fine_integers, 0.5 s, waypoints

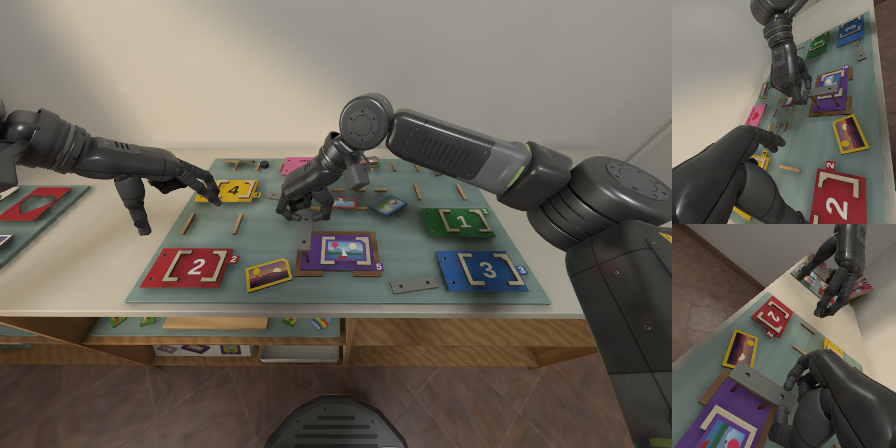R 497 61 80, -2 0 -100, 2 100 0, 10, tips 18 29 106, 18 64 108, 6 45 62, -10 43 56, -22 41 51. L 456 264 147, 0 0 -100, -65 76 0, 96, tips 15 10 124, 24 -103 125, 6 -103 126, -10 -40 66, -21 -39 59. Base. Head 0 36. Camera 191 2 419, 66 0 -75, 0 -100 0
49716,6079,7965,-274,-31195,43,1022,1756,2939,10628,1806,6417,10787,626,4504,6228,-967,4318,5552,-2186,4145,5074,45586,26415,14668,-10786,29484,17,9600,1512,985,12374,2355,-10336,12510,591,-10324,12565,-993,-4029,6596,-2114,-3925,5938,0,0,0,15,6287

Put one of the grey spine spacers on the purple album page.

49745,6072,7126,-400,-31060,57,0,1756,3336,10429,1883,5879,10540,628,4507,6221,-977,4342,5537,-2147,4136,5127,45605,26426,14648,-10786,29483,26,9600,1536,947,12412,2350,-10354,12540,587,-10343,12563,-997,-4035,6591,-2084,-3917,5944,0,-18,1,15,6284
